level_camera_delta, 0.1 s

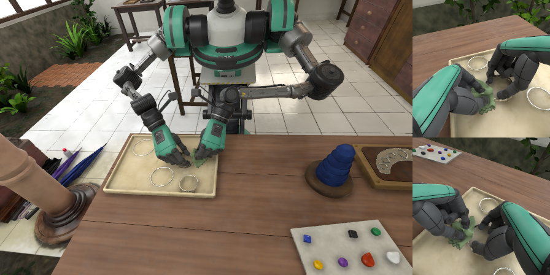R -109 492 409, 49 87 5, 11 0 -99, 14, tips 15 27 124, 15 68 125, 7 43 74, -10 40 66, -21 39 59. L -73 494 421, -49 87 3, 6 0 100, 0, tips 15 -43 124, 16 -58 125, 7 -45 62, -10 -43 56, -22 -42 51. Base. Camera 515, -6 70 71, 100 9 0

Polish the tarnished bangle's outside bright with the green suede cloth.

R501504501501500500516t501488501i499508501m500500500r500500500l500500500 L495501471500527500500t502490497i501508497m500500500r500501500l500500500 B500500500
